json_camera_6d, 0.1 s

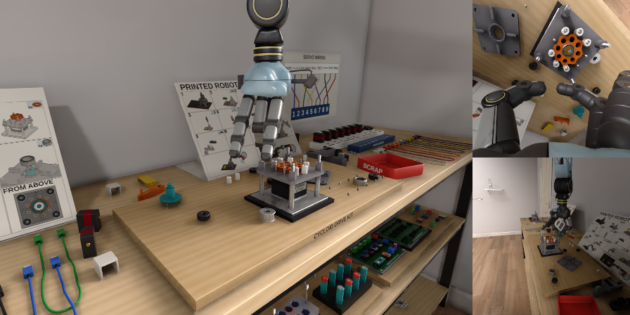R 68 -29 646, 1 96 28, -34 27 -90, 18, tips 0 -21 158, 30 122 159, 0 19 160, -30 124 157. Camera 293, -1 -96 -29
{"arm": {"position": [0.068, -0.029, 0.646], "rotation": [0.941, 0.081, -0.329, -0.339, 0.266, -0.902], "gripper": 0.018, "thumb": [0.000, -0.021, 0.158], "index": [0.030, 0.122, 0.159], "middle": [0.000, 0.019, 0.160], "ring": [-0.030, 0.124, 0.157]}}

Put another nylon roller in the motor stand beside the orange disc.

{"arm": {"position": [0.043, -0.027, 0.663], "rotation": [0.760, 0.173, -0.626, -0.649, 0.223, -0.727], "gripper": 0.018, "thumb": [0.000, -0.022, 0.158], "index": [0.030, 0.126, 0.155], "middle": [0.000, 0.020, 0.160], "ring": [-0.030, 0.124, 0.157]}}
